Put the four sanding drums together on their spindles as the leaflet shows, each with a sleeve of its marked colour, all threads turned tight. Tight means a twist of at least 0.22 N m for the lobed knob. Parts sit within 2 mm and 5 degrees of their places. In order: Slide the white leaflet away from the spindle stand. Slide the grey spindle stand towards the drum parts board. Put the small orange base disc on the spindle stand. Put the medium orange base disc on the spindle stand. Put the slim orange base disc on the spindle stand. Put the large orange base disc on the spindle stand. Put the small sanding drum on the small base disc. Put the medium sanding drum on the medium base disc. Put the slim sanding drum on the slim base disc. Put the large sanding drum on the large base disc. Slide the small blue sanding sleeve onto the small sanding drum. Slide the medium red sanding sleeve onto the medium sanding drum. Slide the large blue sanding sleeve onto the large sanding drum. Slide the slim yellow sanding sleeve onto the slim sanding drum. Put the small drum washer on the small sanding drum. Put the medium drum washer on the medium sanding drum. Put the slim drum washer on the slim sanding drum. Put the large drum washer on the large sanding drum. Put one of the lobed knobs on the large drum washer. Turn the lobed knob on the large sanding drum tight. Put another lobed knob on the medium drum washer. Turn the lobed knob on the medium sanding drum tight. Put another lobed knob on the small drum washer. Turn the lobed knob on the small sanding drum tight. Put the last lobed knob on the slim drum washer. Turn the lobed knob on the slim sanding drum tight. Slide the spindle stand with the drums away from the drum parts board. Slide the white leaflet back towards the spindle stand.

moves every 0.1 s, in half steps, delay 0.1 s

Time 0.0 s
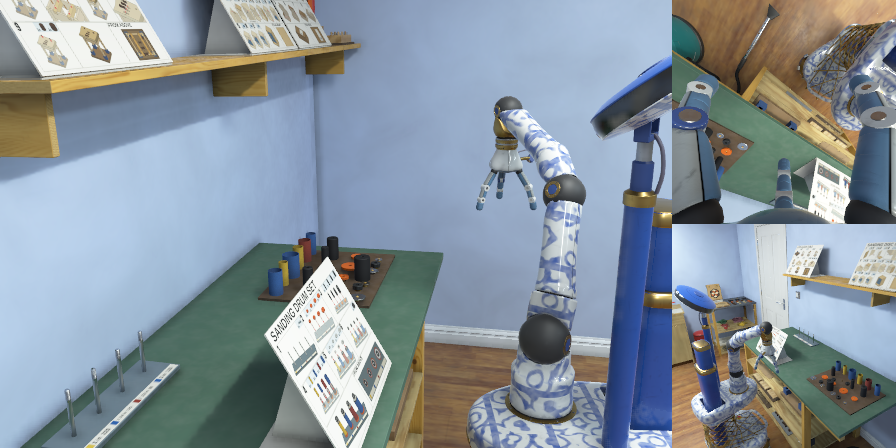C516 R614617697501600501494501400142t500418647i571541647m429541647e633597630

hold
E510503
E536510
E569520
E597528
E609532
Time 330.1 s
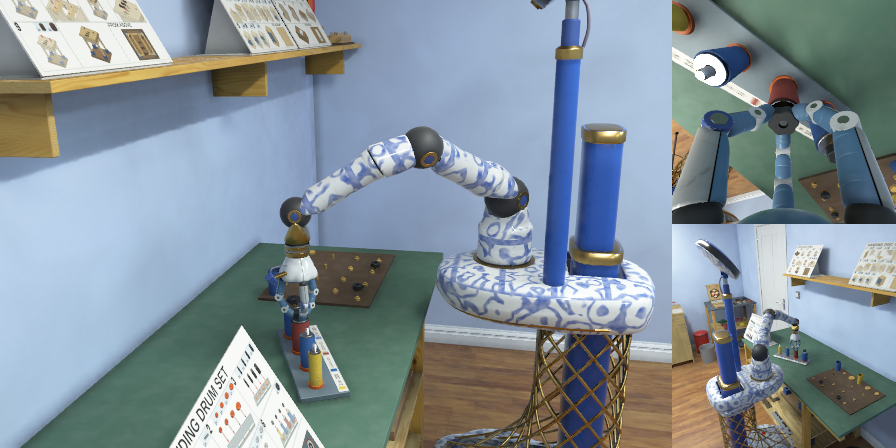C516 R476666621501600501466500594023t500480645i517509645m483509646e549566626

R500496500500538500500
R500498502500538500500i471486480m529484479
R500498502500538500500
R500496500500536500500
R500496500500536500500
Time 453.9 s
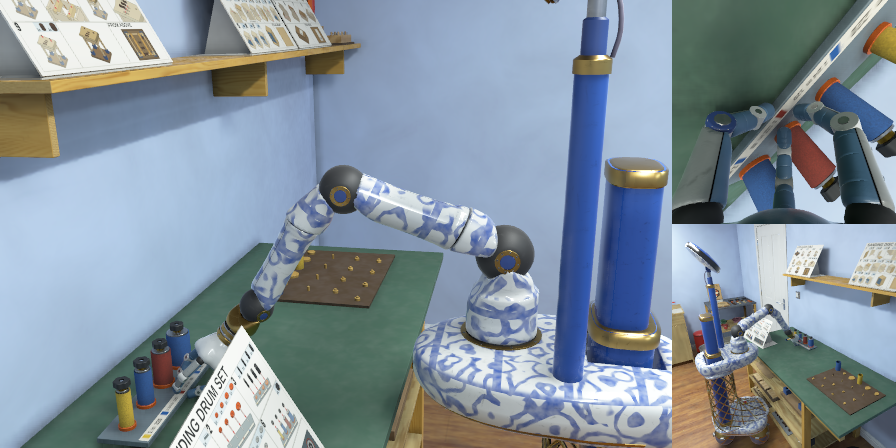C516 R414688575433574495426432494024t500480647i517510646m483510646e504576568

hold
hold
Rt500519491
Rt500518491
hold
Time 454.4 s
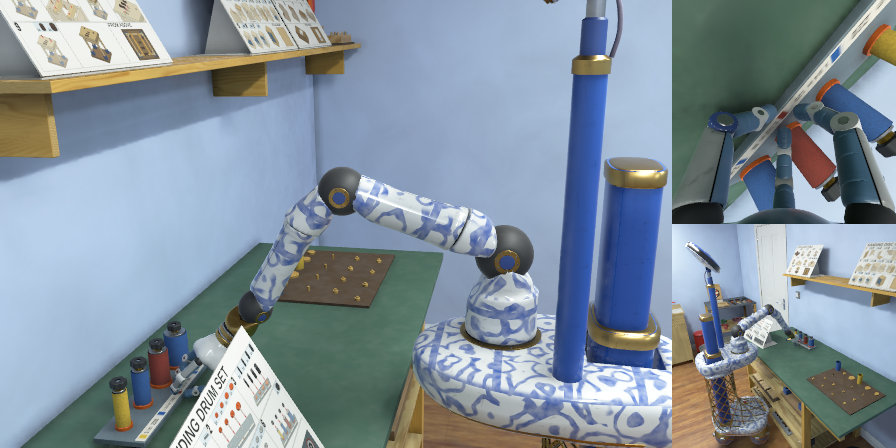C516 R413689574432573494427432494023t500482646i517510646m483510646e504577567

R481492497t500517492
R476492496t500516492
R468492494
R456492490t500516492
R445494487
R434496483t500517493
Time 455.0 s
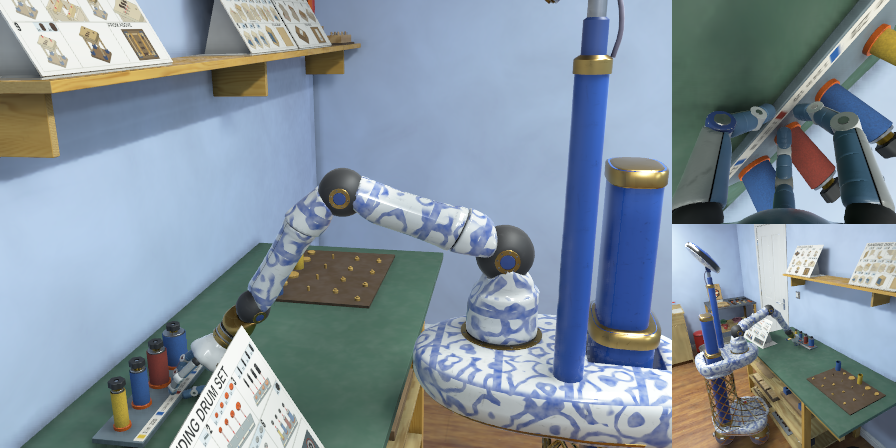C516 R412689574432573495427432494024t500481646i517510646m483510646e503578568

R427498481
R426496485t500520493
R429498487
R434498490
R438498491t500521492
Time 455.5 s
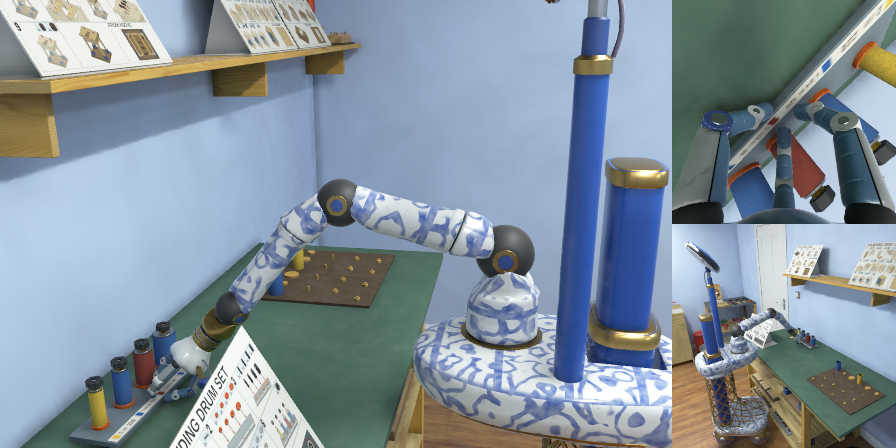C516 R401688570433574494426433494026t500478647i517510646m483510646e502585574

R449498494
R459498500
R471496501t500521492
R484496502
R498494500
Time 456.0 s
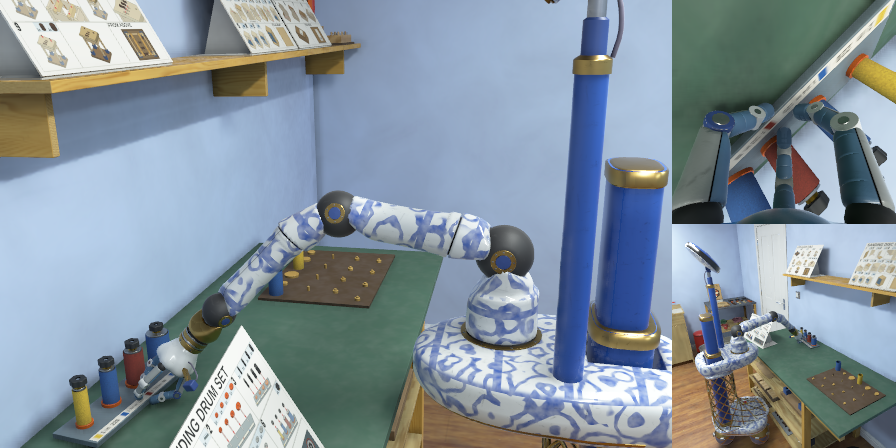C516 R396689569433574494426433495025t500479646i517510646m483510646e501591578

R511488501
R521476503t500515493
R532460504t500514493
R532458503t500498500
R523456502t500486506
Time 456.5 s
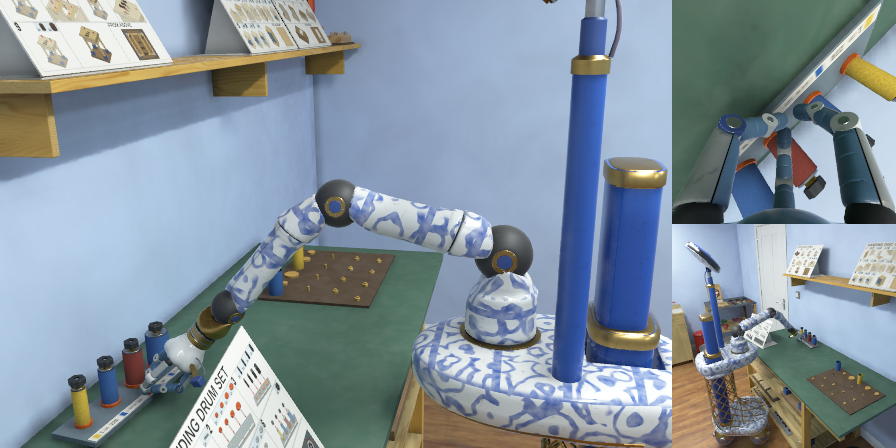C516 R400685569430571494429430494013t500497640i517510646m483510646e502582571

R515456501t500484506
R508466500t500488504
R504482499
hold
hold
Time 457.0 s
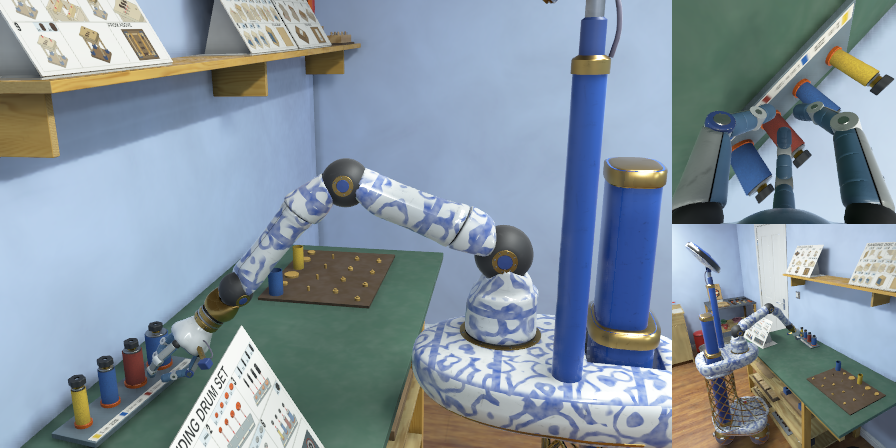C516 R403676569430571494429430494024t500480646i517510646m483510646e506573571

R508502515500500502500e499498488
R514504532499500506500e501496485
R522506546499500506500
R527508566499502506500
R530510581499500506500
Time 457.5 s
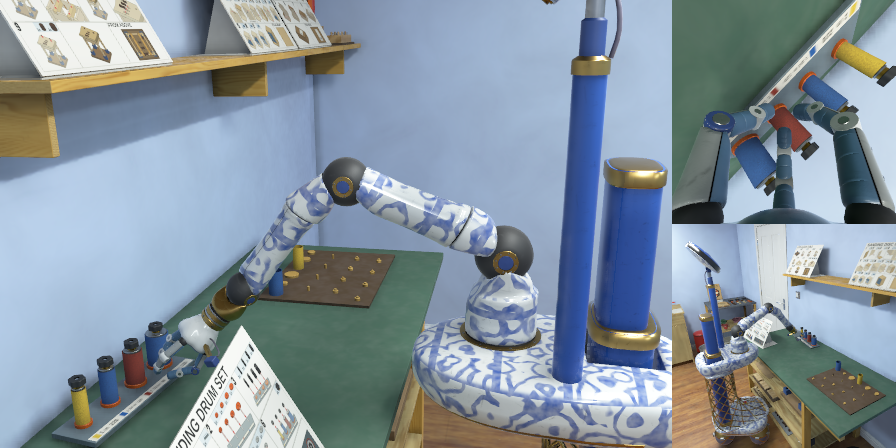C516 R405676574428570494431428494025t500480646i517510646m483510646e506572570

R533512591499500504500
R530514598499500504500
R524514599499500504500
R514514599e509524562
R506516598500500502500
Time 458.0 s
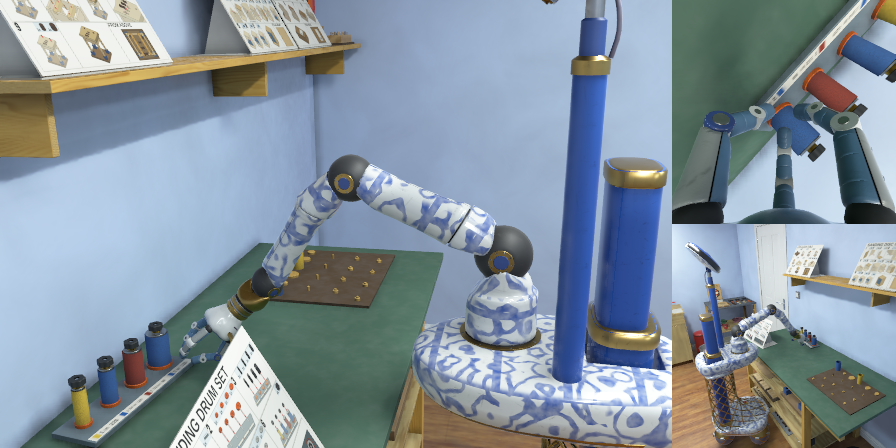C516 R414679599425566494434425495025t500479646i517510646m483510646e509574584

R490518583
R477520563
R468518539
R469512518
R481506507
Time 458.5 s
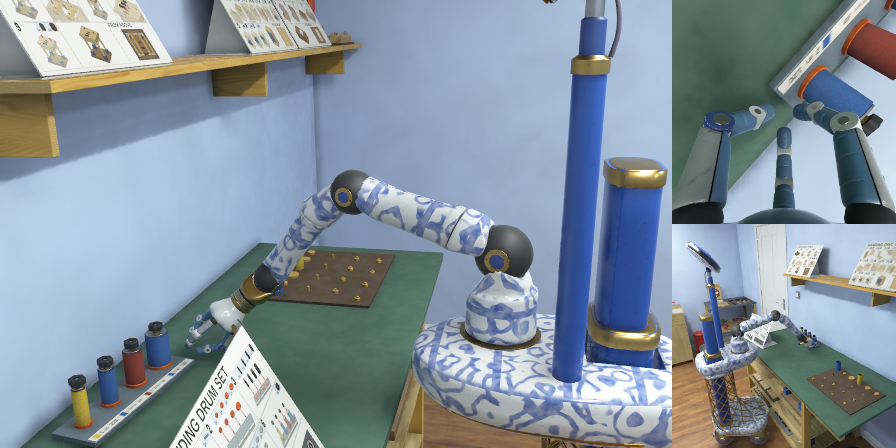C516 R411684618425565493435424495025t500479646i517510646m483510646e509585595

hold
hold
hold
R497506497
R497512495
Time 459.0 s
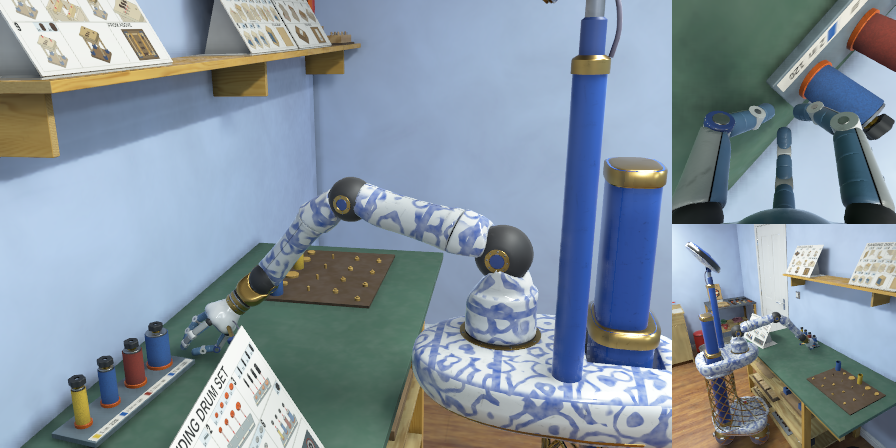C516 R408685619424565494435424495025t500479646i517510646m483510646e508588595

R496512491
R493510489
R490506486
R488500484
R487498483
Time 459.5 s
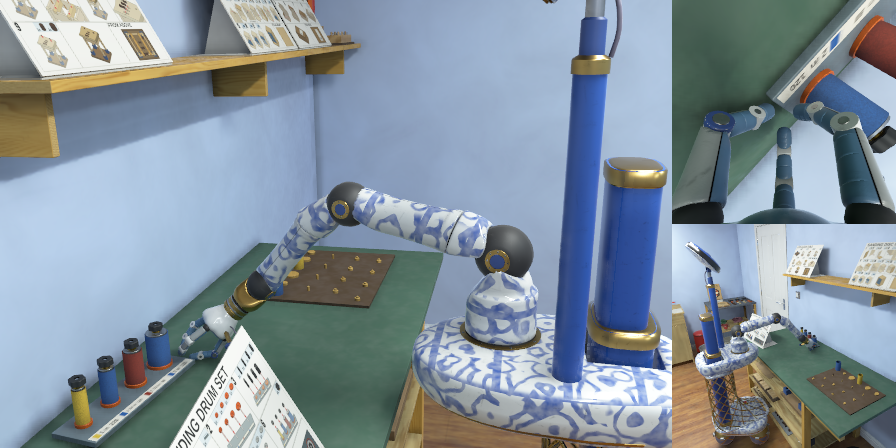C516 R406688617424565494435424495025t500479646i517510646m483510646e507590594

R487500481
R481500474
R477500467
R473502459t500503500
R469502452
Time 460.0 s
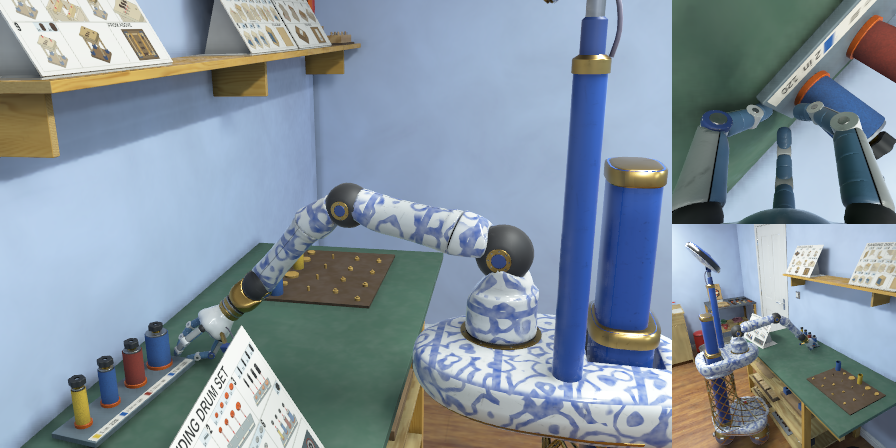C516 R405688616425566496434425495026t500477647i517510646m483510646e506591592

R469502450t500506500
R469502450
R471504452t500509499
Rt500510498
R478504462t500511498
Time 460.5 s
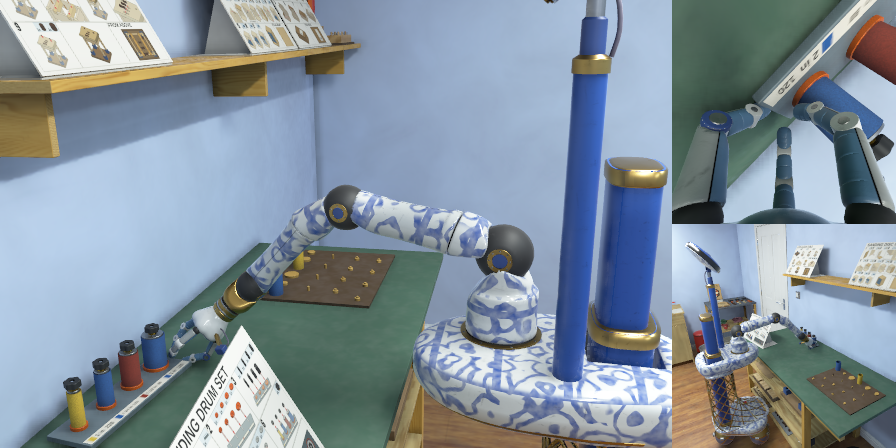C516 R402687613426567497434426493028t500474648i517510646m483510646e505591590

R484504469
R491502480t500511497
R500498490t500511497
R509488496
R518476498t500510496
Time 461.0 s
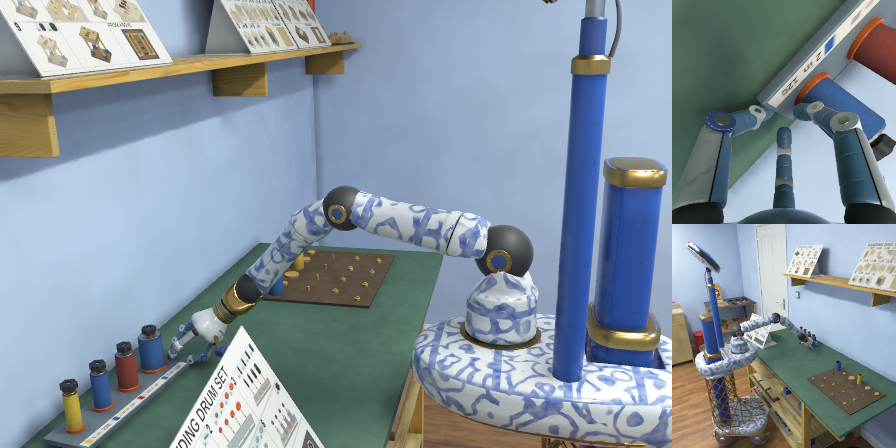C516 R402688611425566495434425493025t500478648i517510646m483510646e505591590

R527456493
R533442492
R534450490t500503498
R528464489t500494502
R518476491t500492502
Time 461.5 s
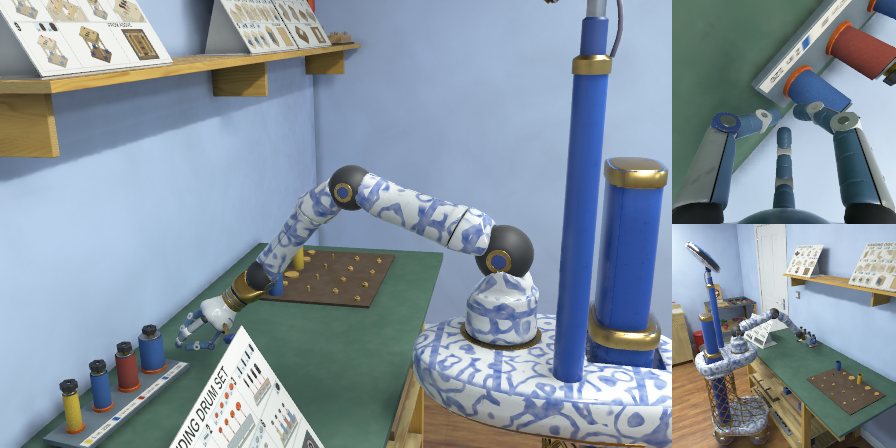C516 R408678610424565494435424495019t500488644i517510646m483510646e509579590

Rt500494502
hold
hold
R505490486t500497500i503501500m497501500
R507480471500502500500t500491500i508504500m492504500
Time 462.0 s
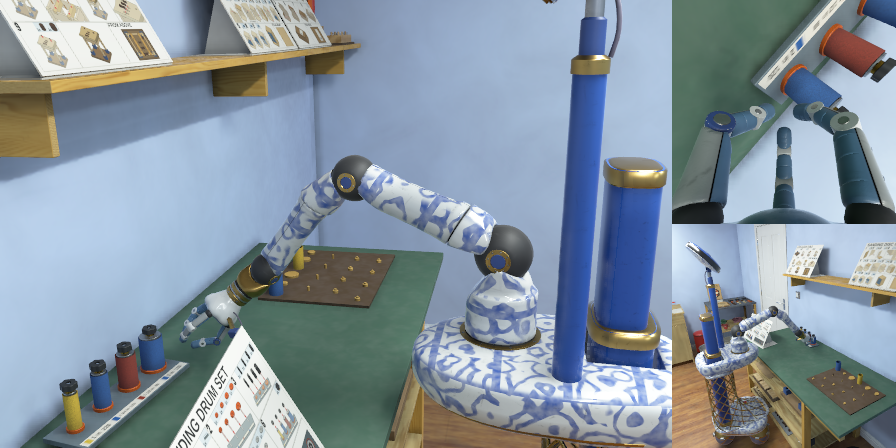C516 R411675609424565494435424495024t500480647i517510646m483510646e510575590

R513470453501506496500t500487500i512506500m489506500
R516460438502510491500
R519452425503518487500
R521448419504524483500
R522452421502528477500
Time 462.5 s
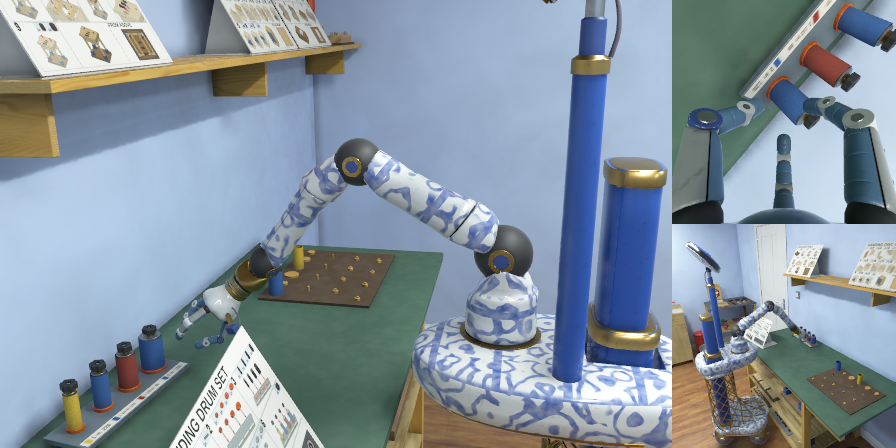C516 R414668599427568499432427498049t500467647i528516646m472516646e513563578

R520454429502530475500
R519458436500532475500
R521458435501532477500
R522458437498532476500
R522458437496532476500
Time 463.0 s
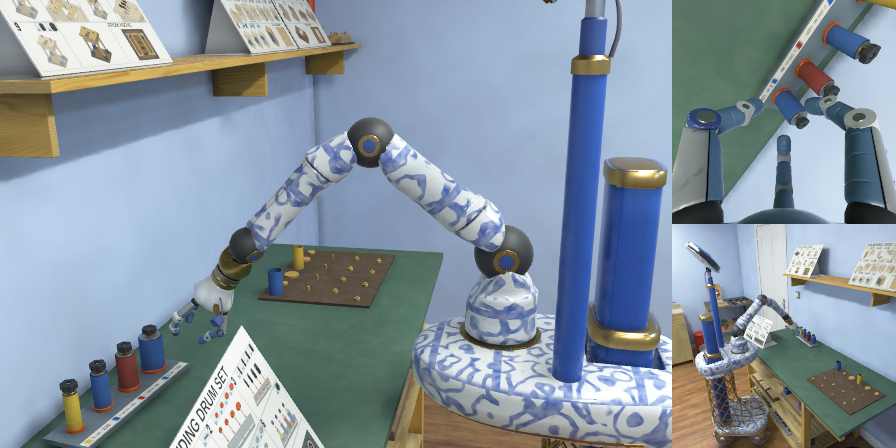C516 R419656580443581517421441517052t500466647i530517646m471517646e518552565

R520460439496530476500
R522460437494530477500
R522460439492532477500
R524460438492532477500
R524462440490532478500
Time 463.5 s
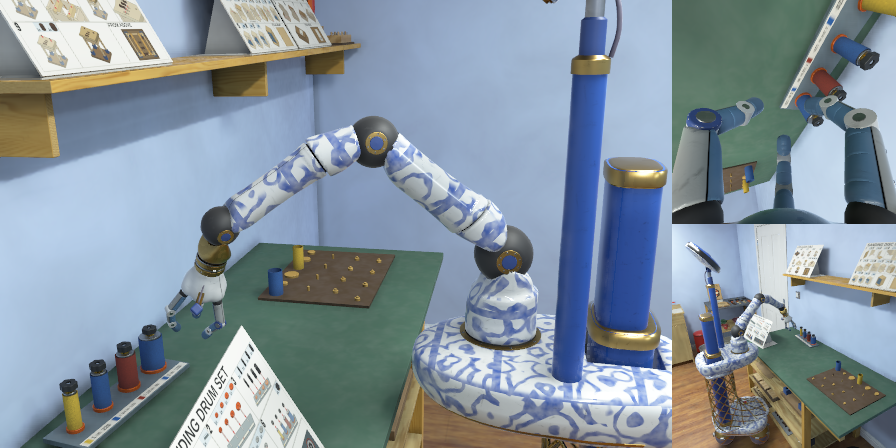C516 R426644562470592526419461544052t500466647i530517646m471517646e519551557

R527462442488532478500
R527462442488530478500
R527462442488530478500
R527464444487532481500
R530464445485532481500
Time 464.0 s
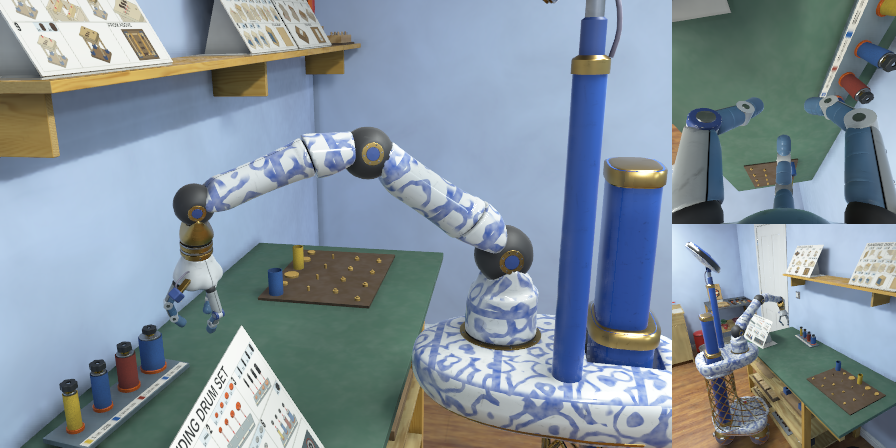C516 R434634546495597522429481568052t500466647i530517646m471517646e515556551

R531462443484532483500
R533464440484532483500
R539462435484530483500
R544460429485526487500
R545464433487520491500
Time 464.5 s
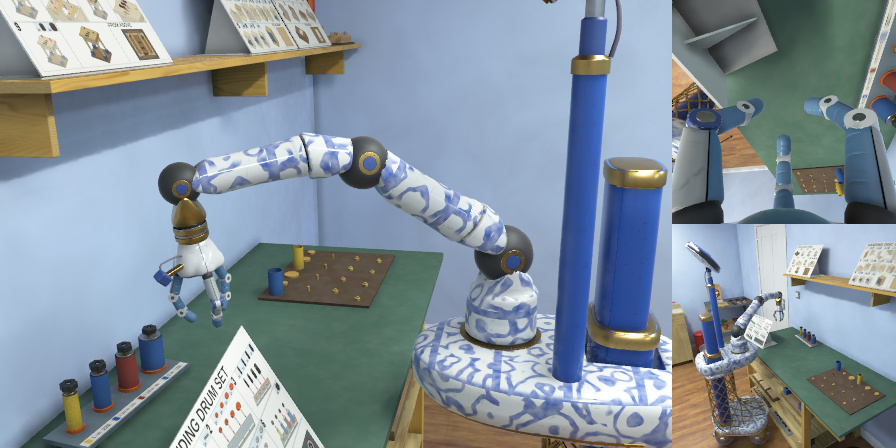C516 R442625532512599509448498585052t500466647i530517646m471517646e514559548

R541474440490514494500
R530490455
R520502472e506492501
R509504487
hold
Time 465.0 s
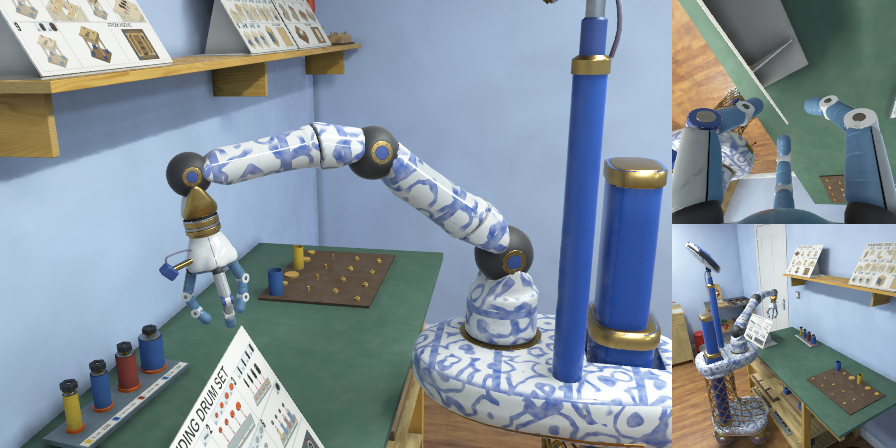C516 R453619515517598499459508591052t500466647i530517646m471517646e518554545

R502500500
R502500500500500498500
hold
hold
R506512501
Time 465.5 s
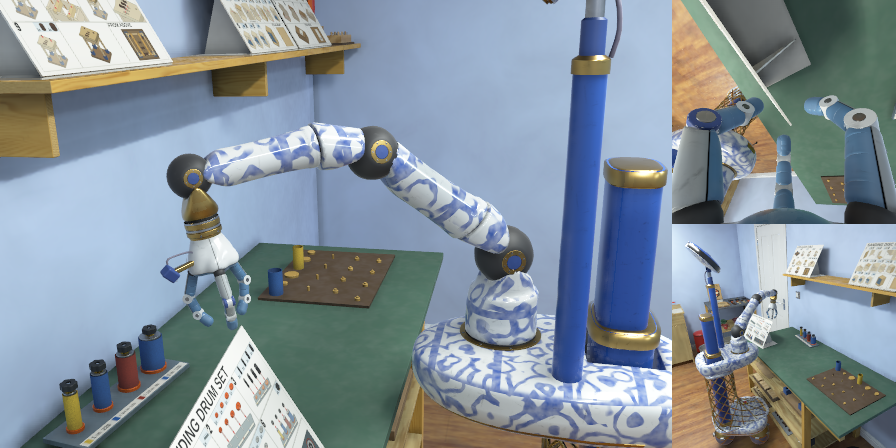C516 R453620515518598499460509591052t500466647i530517646m471517646e518554546

R512524499
R518536500
R522540499
R520536499499500502500
R516526498
